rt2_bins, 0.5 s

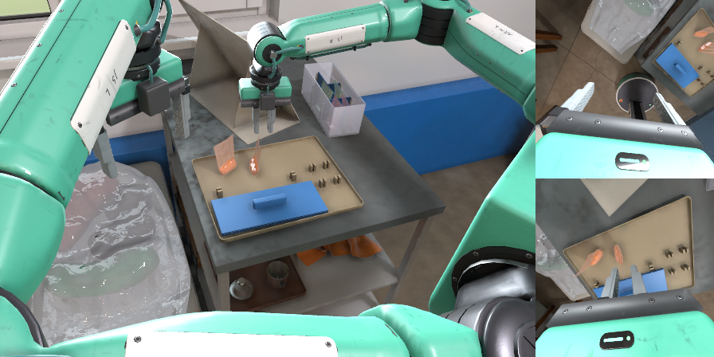R 661 -115 932, 0 -1 -100, -63 -78 0, 22. L 539 268 1159, 0 0 -100, 0 -100 0, 110. Base. Camera 127 510 1530, 46 -57 -68, -75 -66 5

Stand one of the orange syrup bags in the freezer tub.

0 131 136 127 128 128 128 204 128 128 128 128 128 128 0 128 128 128
